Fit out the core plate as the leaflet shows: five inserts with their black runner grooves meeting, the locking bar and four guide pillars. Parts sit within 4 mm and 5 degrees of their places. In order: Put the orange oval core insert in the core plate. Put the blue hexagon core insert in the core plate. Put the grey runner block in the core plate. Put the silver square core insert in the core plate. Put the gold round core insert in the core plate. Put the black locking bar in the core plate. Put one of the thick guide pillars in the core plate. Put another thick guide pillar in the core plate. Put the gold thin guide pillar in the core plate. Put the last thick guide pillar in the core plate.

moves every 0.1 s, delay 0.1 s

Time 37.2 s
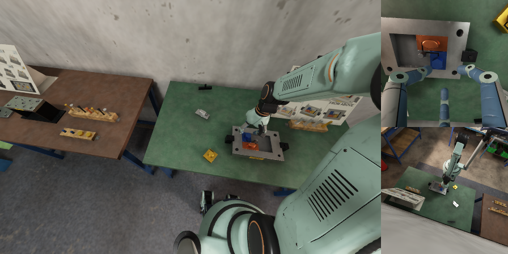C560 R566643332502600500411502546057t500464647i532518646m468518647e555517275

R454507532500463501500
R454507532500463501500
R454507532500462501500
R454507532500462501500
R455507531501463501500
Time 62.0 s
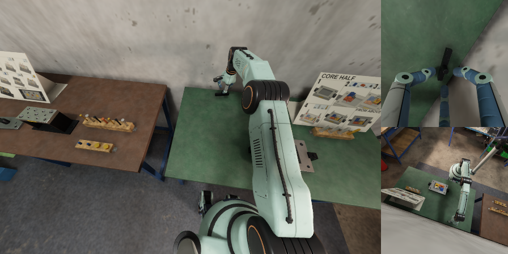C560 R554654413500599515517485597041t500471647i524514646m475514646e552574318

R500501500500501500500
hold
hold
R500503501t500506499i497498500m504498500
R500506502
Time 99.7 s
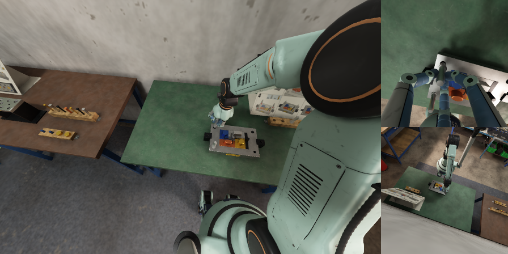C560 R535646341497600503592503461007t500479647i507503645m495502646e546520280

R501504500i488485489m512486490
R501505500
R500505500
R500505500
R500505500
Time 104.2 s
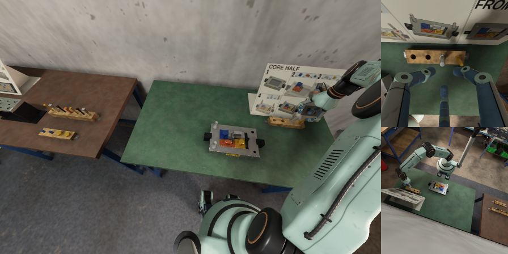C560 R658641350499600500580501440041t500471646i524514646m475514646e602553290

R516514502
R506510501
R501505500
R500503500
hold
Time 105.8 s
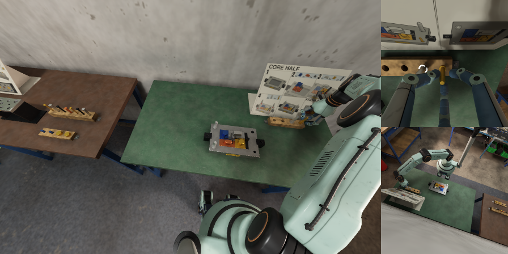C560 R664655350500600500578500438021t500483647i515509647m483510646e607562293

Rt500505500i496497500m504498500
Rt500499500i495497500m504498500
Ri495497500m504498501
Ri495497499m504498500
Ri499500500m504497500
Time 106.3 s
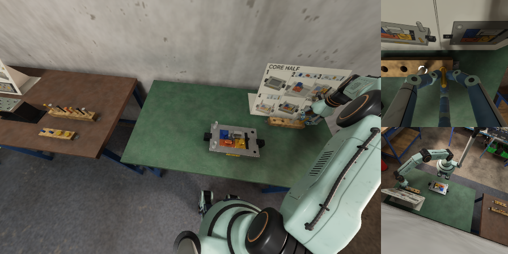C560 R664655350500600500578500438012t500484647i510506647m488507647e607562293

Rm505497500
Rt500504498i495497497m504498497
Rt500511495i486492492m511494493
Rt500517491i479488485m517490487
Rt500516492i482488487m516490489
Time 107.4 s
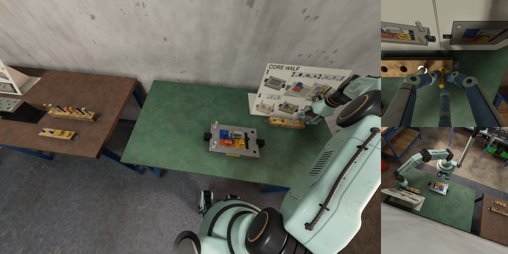C560 R664655350500600500578500438005t500485646i505504646m493506645e607562293

R499472499
R495463497t500514493i488488490m511490492
R481465488t500516492i486487489m513489491
R465476479t500518491i484486487m515488489
R453487474499500500500t500519490i483486486m516488488
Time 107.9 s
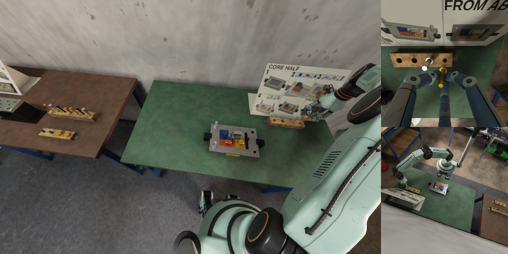C560 R661641348500600501578500438005t500485647i505504646m493505645e602551289

R447497471m515488488
R446502470t500518490
R446502469499500501500
R446502469
R446503469i484485486m514487489
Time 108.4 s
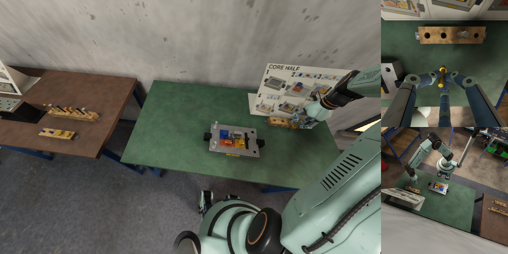C560 R633639332501600500578500438004t500485647i505504645m493505645e584527279

R446503469499500501500
R446503469
R446503470499500501500
R446503470
R450504472498500501500
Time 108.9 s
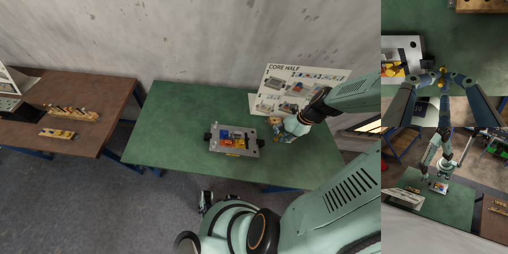C560 R603640316500600500578499438004t500484647i505503645m493505645e568514267

R456505475t500519490i485485487m513487490
R470508483
R484510491
R493508497
R498504499500500501500
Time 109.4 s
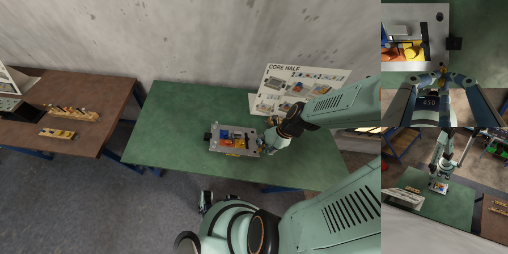C560 R584644304500600498578499438005t500484647i505503645m493505645e561510261

R500502500
hold
hold
R500500500
Rt500520489i486484487m512488490
hold
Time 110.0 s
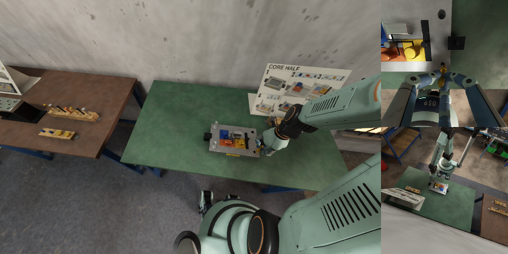C560 R583645304499600498578499438005t500484647i505503645m493505645e561511262

R500501500500500501500
R501502500502500504500
R502503501504500506500
R501504501
R500505500501500502500
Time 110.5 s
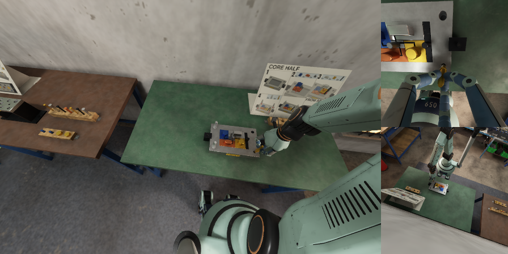C560 R583647304494600502578506438005t500484647i505503645m493505645e563511263

R499505500m511488491
R500505500
R500505500
R500505500
R500505500i487484488
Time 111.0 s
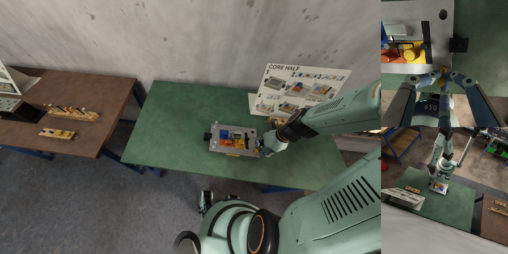C560 R583649304493600502578507438005t500484647i505503645m493504645e564512265

R500505500
R500505500
R500505500m510488492
R500506500
R500505499
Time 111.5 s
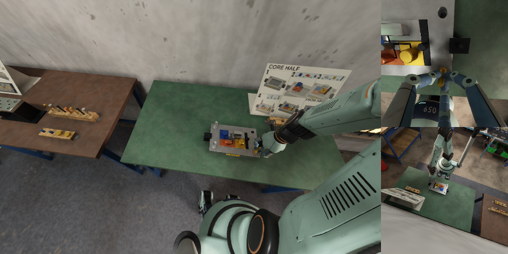C560 R583653304493600502578507438005t500484647i505503645m492504645e565514267

R500503500
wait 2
R500502500t500516492i491488492m508492495
Rt500506498i497496498m503497499
R500501501t500499500i501500500m499500500
R500500501t500497500i503501500m497501500
R500495500t500495500i504502500m496502500
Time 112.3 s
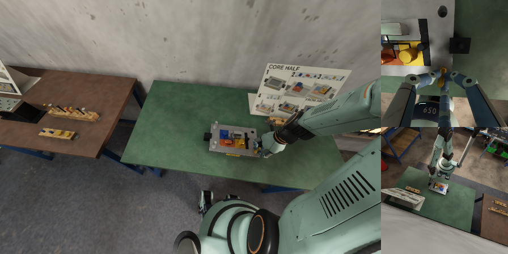C560 R583653304493600502578507438007t500483647i506504646m492505646e565514267

R500487500t500484499i521512500m483510500
R500474500t500486499i519511500m484509500
R502465501t500494500i514508501m488507501
R513466509500500499500t500501500i505503501
R527473519
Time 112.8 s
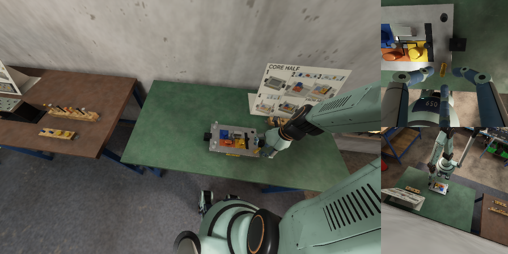C560 R584640305493600502578507438044t500469647i525514646m475515646e561509258

R539486528499500499500
R546497532
R548504533499500498500
R548505534
R548505534500500498500
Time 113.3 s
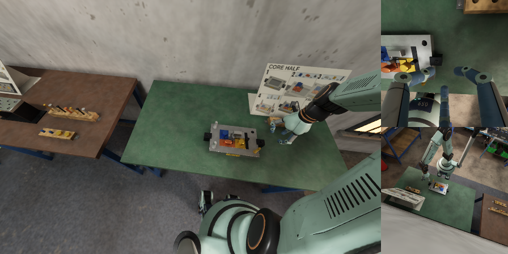C560 R604636319495600501578505438044t500470647i526515647m474515647e569514267

R548505533
R548506533501500498500
R548506534501500497500
R548506534500500497500
R546506533
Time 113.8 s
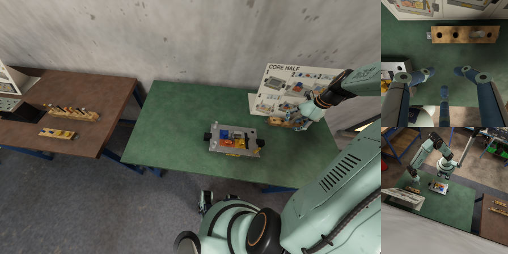C560 R631638337497600500578502438044t500470647i526515647m474515647e585529281

R543508530501500498500
R536511526501500498500
R523514517
R512515509
R504510504
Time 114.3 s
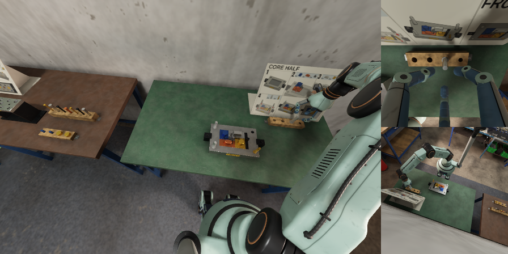C560 R651644351499600500578501438044t500470647i526515647m474515647e598548291

R501505501
hold
R500501500500500499500
hold
hold
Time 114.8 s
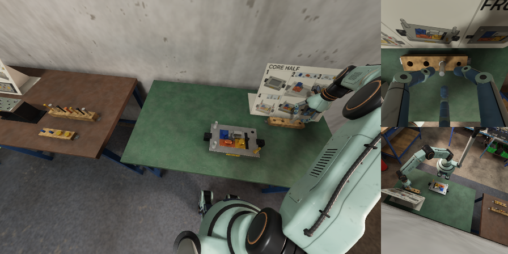C560 R652647352500600500578500438044t500470647i526515647m474515647e599551292

R500503499t500505500i496498500m504497500
R500507499
R500511499t500505500i495498500m505497500
R500514499t500505500i495498500m505497500
R500514499t500505500i496497500m505498500
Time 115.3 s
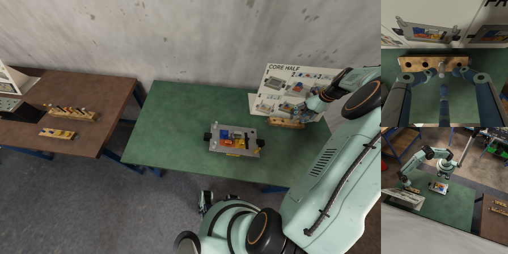C560 R652649352500600500578500438035t500475647i522513647m478512647e599551292

R500512499t500505500i496497500m505497500
R500509500t500505500i496497500m505497500
R500506500t500505500i495497500m505497500
Rt500500499i495497500m505497500
Rt500499500i495497500m505497500
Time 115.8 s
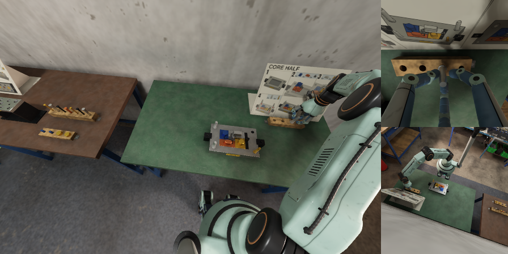C560 R652655352500600500578500438020t500482647i516509647m485508647e600554293

Ri495497500m505497500
Ri495497500m505497500
Ri495497500m506497500
Rt500502499i498499499m503499499
Rt500509496i491495494m510495493
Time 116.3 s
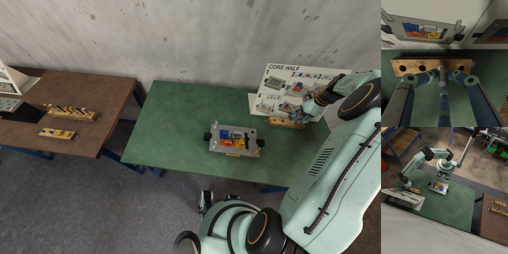C560 R652655352500600500578500438012t500479647i510505648m491505648e600554293

Rt500516492i484491488m517490487
Rt500520490i479488484m521487483
Rt500516493i483490489m516488488
Rt500513494i487491491m512489491
Rt500514494i488491492
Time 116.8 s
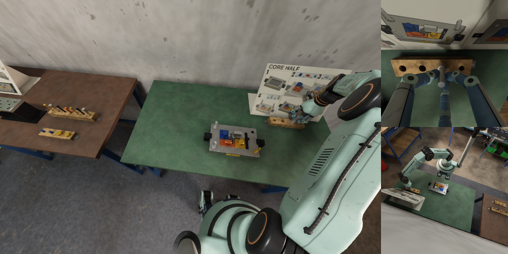C560 R652655352500600500578500438009t500481647i508505646m494505646e600554293

hold
Rm511489492
R500499500
R500493500
R500485500
R498472499m511488491
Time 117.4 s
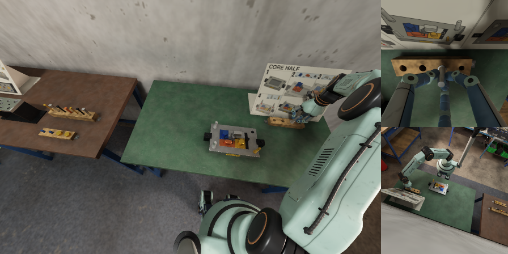C560 R652654352500600500578500438009t500481647i508505646m493505646e600553293

R492464497t500515493i487490491m512487490
R475468492t500517492i485489490m514486489
R457479488t500519491i484488488m516485487
R446490485t500520490i483488487m517485486
R442498484
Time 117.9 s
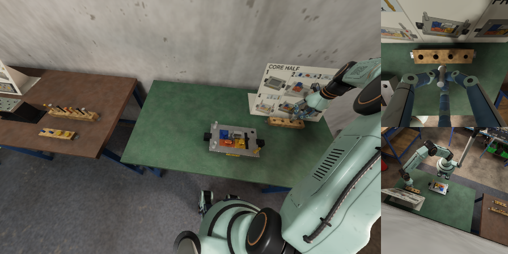C560 R642640349501600501578500438008t500480647i507504646m493504646e591539288

R441502483t500519490
R440503483
R440502482m516484486
R440502483
R445504484
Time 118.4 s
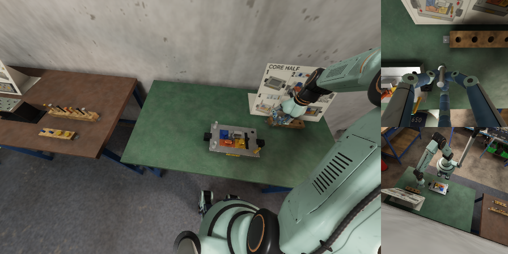C560 R610640339501600501578499438008t500481647i507504646m493504646e574524280

R453506486i484487488
R467508491500500501500
R481509495
R492507498
R498505500t500520490i485488488m515484487
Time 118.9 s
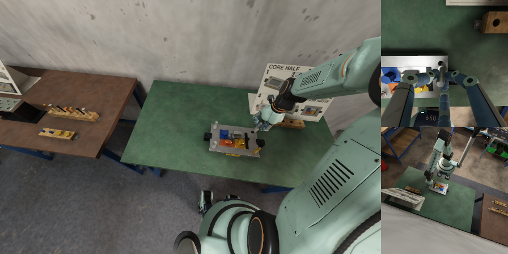C560 R588644333501600501578500438008t500480647i507504645m493504646e565519276

hold
R501501500
hold
R500500500
hold
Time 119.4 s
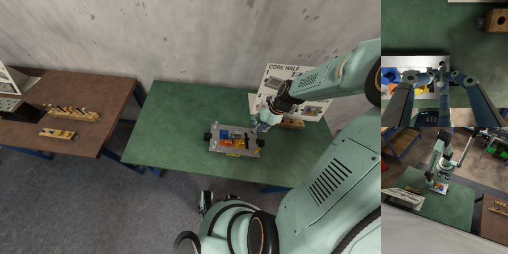C560 R587645333501600501578500438008t500480647i507504645m493504646e565519277

hold
Ri486488489m515483487
R501500500501500502500
R501500501502500504500
R501502501502500503500
R500504501
R500505500
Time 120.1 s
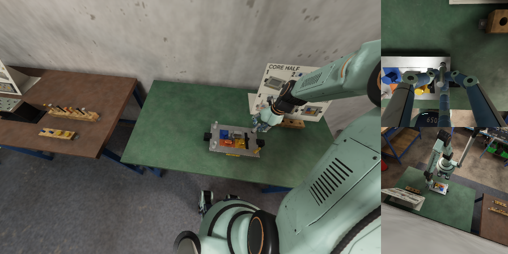C560 R588646333497600503578504438008t500480647i507504645m493504646e566519277

R500505500
R500505500i487488490m514483488
R500505500
R500505500
R500505500
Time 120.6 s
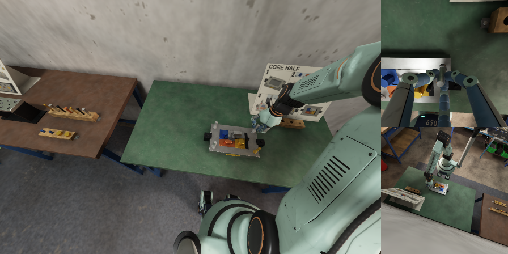C560 R588649333497600503578504438008t500480647i507504646m493504646e567521279

R500505500
R500505500
R500505500
R500505500
Rt500521489i488488490m513483487
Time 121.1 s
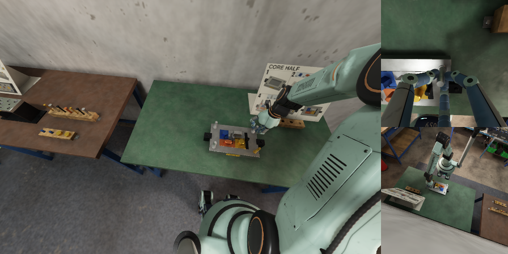C560 R588652333497600503578504438008t500480647i507504646m493504646e567522281

hold
R500500500
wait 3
Rt500511495i494494496m507492495
R500499500t500501500i499500500m501500500
Rt500498500i502501500m498501500
R500498500t500496500i504502500m496502500
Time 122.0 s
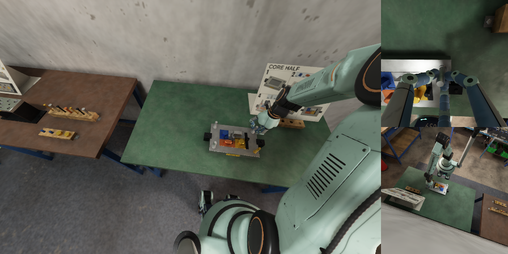C560 R588652333497600503578504438010t500479647i508504646m492504646e567522281

R500493500t500490499i514507499m486507499
R500487500t500479499i524514500m474514499
R500476500t500485500m479512501
R500465499t500495500i513508501
R499457497
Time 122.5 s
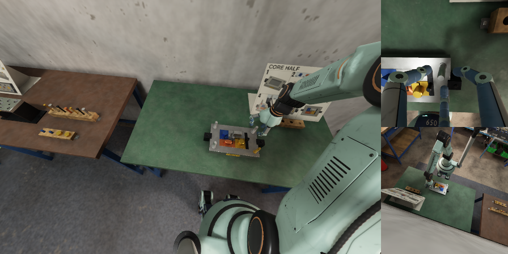C560 R588646333497600503578504438054t500460647i528516646m471516646e566519277

R497455491m499501500
R492463478
R488473466
R486486462
R487495464
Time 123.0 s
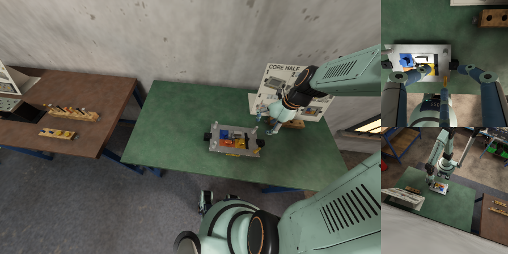C560 R584626325497600503578504438060t500462647i533519647m467519647e559509259

R491500474
R495501484
hold
R499500498
hold
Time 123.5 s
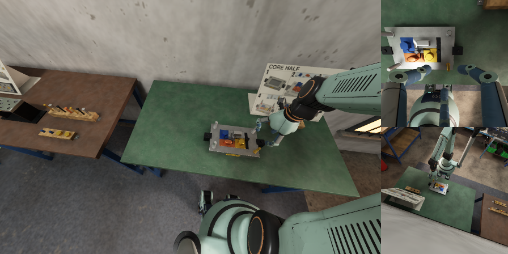C560 R580625312497600503578504438060t500462647i533519647m467519647e555506249

hold
hold
hold
hold
hold
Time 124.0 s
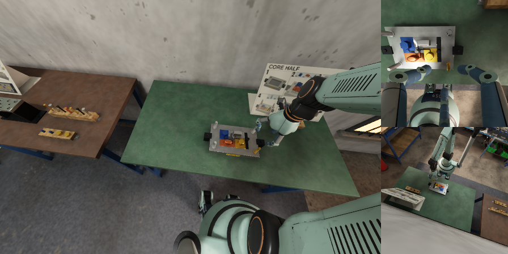C560 R580624312497600503578504438060t500462647i533519647m467519647e555506249

hold
hold
hold
hold
hold
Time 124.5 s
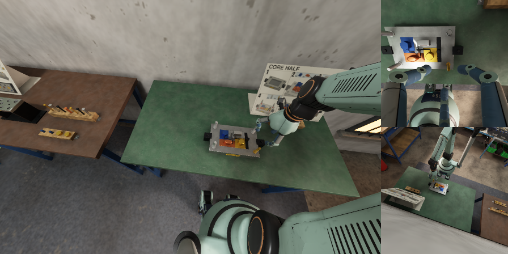C560 R580624312497600503578504438060t500462647i533519647m467519647e555506249

done
